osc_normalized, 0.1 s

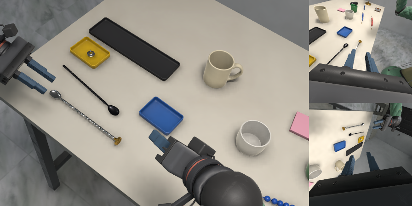R 587 -461 292, 73 43 -53, 3 75 66, 37. L 802 -173 154, -29 -83 -47, -94 35 -3, 30. Camera 238 -400 922, 57 -5 -82, 4 -100 9

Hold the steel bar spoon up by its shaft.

[0.034, 0.015, 0.009, 0.072, 0.031, -0.014, 0.33, 0.037, -0.087, -0.075, -0.018, 0.018, -0.106, 0.45]
